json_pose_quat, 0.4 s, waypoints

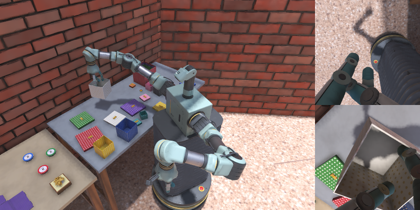R 481 -602 1053, 1 0 -100, -73 69 0, 82, tips 0 34 130, 49 29 155, -49 28 155. L 402 421 1086, 0 0 -100, 69 -72 0, 32, tips 0 -34 130, 16 -14 157, -15 -7 155. Base. Camera 637 825 1936, -34 -69 -64, -90 44 -1
{"right": {"position": [0.481, -0.602, 1.053], "rotation": [0.003, -0.395, 0.919, 0.001], "gripper": 0.082, "thumb": [0.000, 0.034, 0.130], "index": [0.049, 0.029, 0.155], "middle": [-0.049, 0.028, 0.155]}, "left": {"position": [0.402, 0.421, 1.086], "rotation": [0.001, -0.927, -0.375, 0.000], "gripper": 0.032, "thumb": [0.000, -0.034, 0.130], "index": [0.016, -0.014, 0.157], "middle": [-0.015, -0.007, 0.155]}, "base": [0.000, 0.000, 0.000]}

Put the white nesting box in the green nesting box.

{"right": {"position": [0.482, -0.601, 1.114], "rotation": [0.000, -0.392, 0.920, 0.000], "gripper": 0.104, "thumb": [0.000, 0.033, 0.130], "index": [0.067, 0.031, 0.150], "middle": [-0.067, 0.030, 0.151]}, "left": {"position": [0.402, 0.420, 1.086], "rotation": [0.008, -0.927, -0.375, 0.002], "thumb": [0.000, -0.033, 0.130], "middle": [-0.015, -0.008, 0.155]}}
